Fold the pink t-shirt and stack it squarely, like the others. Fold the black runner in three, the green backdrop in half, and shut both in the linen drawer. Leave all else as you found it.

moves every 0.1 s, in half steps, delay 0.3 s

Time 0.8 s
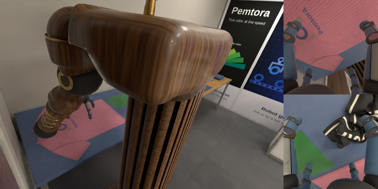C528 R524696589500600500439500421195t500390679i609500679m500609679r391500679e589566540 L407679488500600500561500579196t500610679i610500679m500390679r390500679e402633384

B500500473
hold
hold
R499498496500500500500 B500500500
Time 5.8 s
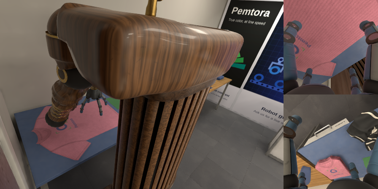C528 R610665559501599512415494553195t500390679i646500657m500609679r354500657e635511495 L424679504500600500573500569196t500610679i610500679m500390679r390500679e403633404

Li502500499r498500499
Li512500495r488500495
Li521500490r479500490
Li525500486r475500486
Li520500487r480500487
Li515500490r485500490
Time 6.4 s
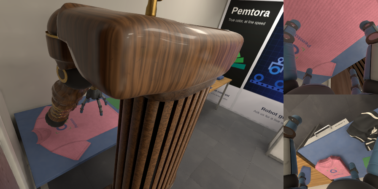C528 R610665559501599512415494553195t500390679i646500657m500609679r354500657e635510495 L424679504500600500573500569196t500610679i616500676m500390679r384500676e403633404

Li509500493r491500493
Li506500495r494500495
hold
Li503500497r497500497 B500498500
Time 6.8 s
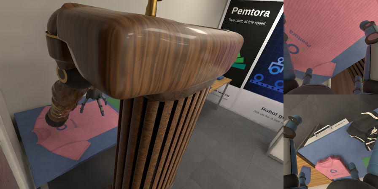C528 R610665559501599512415494553195t500390679i646500657m500609679r354500657e635510495 L424679504500600500573500569196t500610679i642500661m500390679r358500661e403633404

Li503500497r497500497 B502493501
B504486502
Li503500497r497500497 B506479502
Li503500497r497500497 B508472503
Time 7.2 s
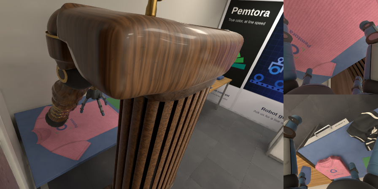C528 R610665560501599512415494552195t500390679i646500657m500609679r354500657e636511496 L425679504500600500573500569196t500610679i640500662m500390679r359500662e404633405

Li503500497r497500497 B510465504
Li503500497r497500497 B511460505
B512456505
Li505500496r495500496 B513453505
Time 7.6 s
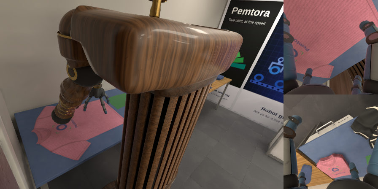C528 R614665570501599512415494552195t500390679i646500657m500609679r354500657e639511504 L429679512500600500572500569196t500610679i638500664m500390679r361500664e408633412

Li506500495 B514450506
B514449506
Li505500496r495500496 B514449506
Li505500496r495500496 B514450505
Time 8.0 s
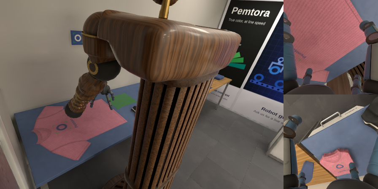C528 R622665589500599512414494551195t500390679i646500657m500609679r354500657e648511523 L438679529500600500571500570196t500610679i638500664m500390679r362500664e418633427

Li505500496 B513452505
Li503500497 B512456505
Lr498500498 B511460505
B510465504
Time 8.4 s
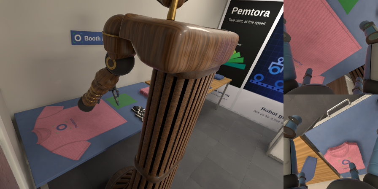C528 R630666611500599512413494549195t500390679i646500657m500609679r354500657e657510545 L447679548500600500570500571196t500610679i643500660m500390679r355500659e429633445

B508471503
B506478503
B504485502
B502493501
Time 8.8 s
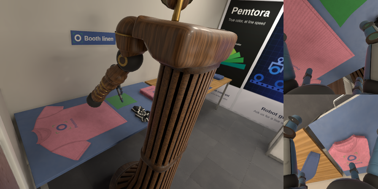C528 R637666629500599512412494548195t500390679i646500657m500609679r354500657e666510566 L455679563500600500569500573196t500610679i645500658m500390679r356500659e439633462

hold
hold
hold
hold
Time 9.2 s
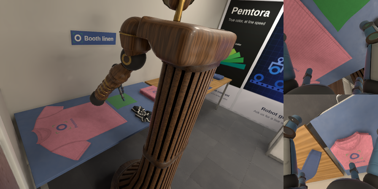C528 R638666633500599512412494547195t500390679i646500657m500609679r354500657e667510570 L456679566500600500569500573196t500610679i646500658m500390679r356500659e441634465

hold
hold
hold
hold
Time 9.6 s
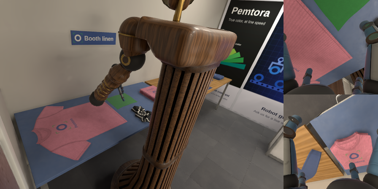C528 R638665632500599512412494547195t500390679i646500657m500609679r354500657e667511570 L456679566500600500569500573196t500610679i646500658m500390679r356500659e441633465

R496496495t500501500 L498498494t500499500m500501500r498500498
R487498494t500506500m500494500 L491498493t500494500m500506500
R473498495500502500500t500512500m500489500 L483496489t500488500m500512500
R455498493t500511500m500489500 L472494480t500489500m500512500
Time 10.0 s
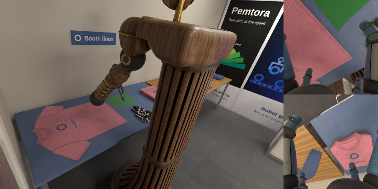C528 R638665632500599512412494547195t500390679i646500657m500609679r354500657e667510570 L456679566500600500569500573196t500610679i646500658m500390679r356500659e441633465

R439496490500502500500t500509500m500489500 L461494476t500491500m500511500
R425496487498504501500t500506500m500489500e476502534 L453494470t500494500m500511500
R414496486t500505500m500489500 L447492466t500495500m500511500
R411496487498502501500t500505500m500489500 L445492466500502500500t500495500m500511500e478496474
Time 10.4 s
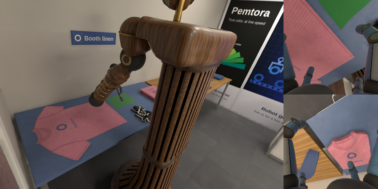C528 R630665632500599512413494548176t500402679i646500657m500598679r354500657e665510572 L451678563500600500569500573175t500597679i646500658m500403679r357500660e440634463

R412496487498504501500t500507500m500489500 L445492466t500493500m500511500
R414496484t500507500m500489500 L445490466t500492500m500511500
R414496486500504500500t500508500m500489500 L445490466t500492500m500511500
R414496486500504500500t500508500m500489500e463518545 L445492465t500492500m500512500
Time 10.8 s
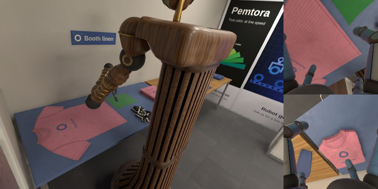C528 R612665629500599510414495551155t500410679i646500657m500585679r354500657e660511579 L440677557500600500569500572155t500590679i646500658m500416679r357500660e437635456

R412496485498502501500t500508500m500489500 L445492465t500492500m500512500e479492478
R412496487498502501500t500508500m500488500 L445492466t500492500m500512500e477490478
R412496487498504501500t500508500m500488500 L444492467500502500500t500492500m500512500
R412498487498504501500t500508500m500488500 L445492466t500492500m500512500
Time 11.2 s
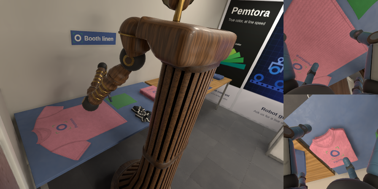C528 R593664627500600510416495553132t500420679i646500657m500571679r354500657e654515587 L428675549500600500569500572131t500580679i646500658m500430679r357500660e434635450

R412496487t500510500m500487500e465542540 L445490466t500489500m500512500
R414496486500504500500t500511500m500487500e474554535 L445490466t500488500m500513500
R414496486t500512500m500487500e464550536 L445492466t500488500m500513500e466480476
R414496486498504501500t500512500m500487500e447536540 L445492466t500487500m500513500e446468468
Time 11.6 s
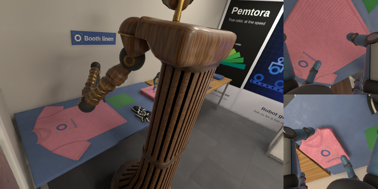C528 R573664625501600508417496556108t500430679i646500657m500557679r354500657e645519597 L415674543501600500570499571107t500570679i646500658m500444679r357500660e430634444

R412496485t500513500m500487500e437526544 L445490465t500487500m500512500e438456465
R411496487498502501500t500513499m500494499e435524543 L445490465500502500500t500487500m500506500e440450462
R412496487499504503500t500513499m500495499e431526540 L445492465t500487500m500505500e454458468
R416496485t500513500 L445492465t500487500e472474474
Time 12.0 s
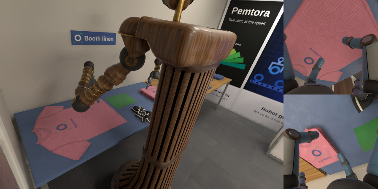C528 R555664622501600507419496558078t500445679i646500657m500542679r354500657e637529605 L403672536500600500570500571076t500554679i646500658m500459679r357500660e423630438

R414496486500502500500t500502500m500495499 L447490466t500493497i498500502m500513495r499500499e482484481
R414496486500504500500t500510495i497500503m500480492r503500503 L445490466t500498499i501500500m500501499r497500497e483486483
R412496487t500503500i501500500m500500501r499500500 L445492466t500499500m500498500r496500496e484484485
R412496487498504501500t500509497i498500502m500492496r502500502 L445492465e486484484
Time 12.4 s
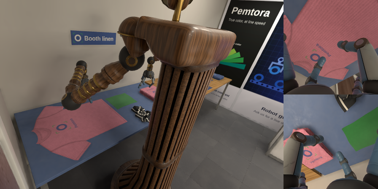C528 R535663620500600506420496560055t500461679i646500657m500536679r354500657e623533613 L391671529500600500571500571053t500537679i646500658m500465679r357500660e414622429

R412496485t500517494i493500506m500482490r507500506 L445490465t500498501e486482484
R414496486500502500500t500499502i501500499m500507503r499500499 L445492466500502500500
R414496486501504502500m500513506 L445492466
R414496486499504503500 L445490466
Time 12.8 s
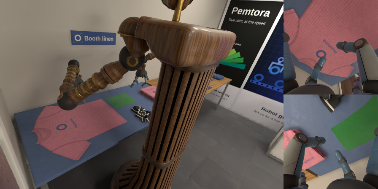C528 R516663617501600505422497563039t500468676i645500659m500526675r355500659e607538619 L379669522500600500571500571050t500536679i645500658m500466678r357500660e411619425

R414496486498502501500e416518509 L447490466
R412496487500504500500e413516506 L447492466e483478487
R412494487501504502500m500501500e416518503 L445492466e481474490
R415496488499502503500e419518499 L445490466501502502500e483476493
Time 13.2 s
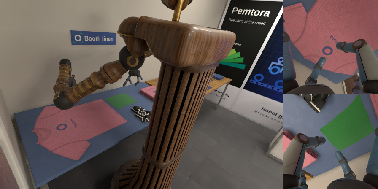C528 R497662615501600504424498565048t500466679i646500658m500533679r354500658e590543623 L367667515501600500571500570050t500535679i645500658m500465678r357500660e408616421

R415496488499502503500 L447492466e485480495
R415496488501504502500 L447490466e484478497
R417496487500504500500 L448490468500500500500e483476500
R415496488498504501500 L448490468e483476500
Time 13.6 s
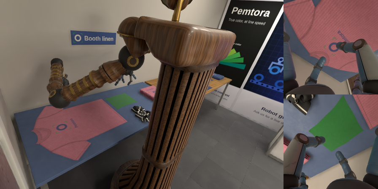C528 R477662612501600503425499566050t500465679i646500657m500535679r354500657e572546623 L354666508500600500572500569050t500535679i645500658m500465678r357500660e405611418

R415496488 L446490468e484476502
R417498487501502502500 L448490468e484474504
R415496488501504502500 L448490468e484474504
R415496488501504502500 L448490468501502502500e483474506
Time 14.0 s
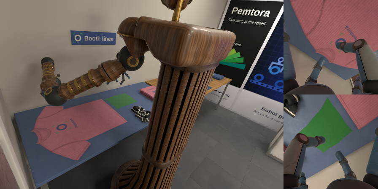C528 R458661610501600502428500569050t500465679i646500657m500535679r354500657e555549621 L342664501501600500572499569050t500535679i645500658m500465678r357500660e402607416

R417496487499504503500 L448490468e484472508
R417496487 L448488468
R418496491501504502500 L451490469
R426498490 L456490471
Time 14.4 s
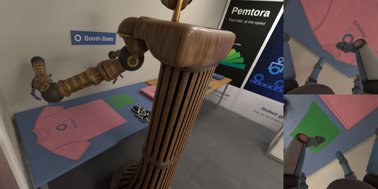C528 R436661607501600501430500571050t500465679i646500657m500535679r354500657e533553614 L328663493501600501573499568050t500535679i645500658m500465678r357500660e398600415

R437496491501502502500 L461492476
R454496495501502502500 L472492482
R469496496e463506473 L483492489
R489498498 L496494495
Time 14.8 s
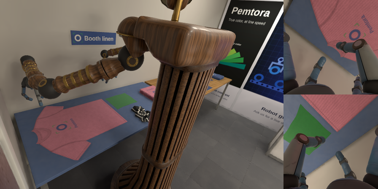C528 R419661605501600500431501573050t500465679i646500657m500535679r354500657e518557606 L317662487501600501573499569050t500535679i645500658m500465678r357500660e395595416

L502496499
hold
hold
hold
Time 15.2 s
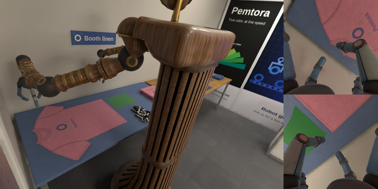C528 R414661604501600500432500573050t500465679i646500657m500535679r354500657e514557603 L315661486500600501573499569050t500535679i645500658m500465678r357500660e394594416

hold
R504498501 L506496500
R505498502
L506496500
hold
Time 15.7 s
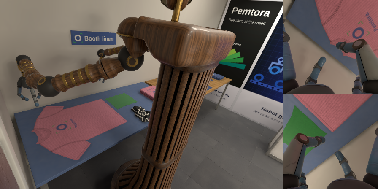C528 R414661605501600500432500573050t500465679i646500657m500535679r354500657e514557603 L315661486500600501573500569050t500535679i645500658m500465678r357500660e395594416

R504498501
hold
R504500499 L504500499
R504508499e491516493 L504506499e493498511
R504520499e491528493 L504518501e493510511
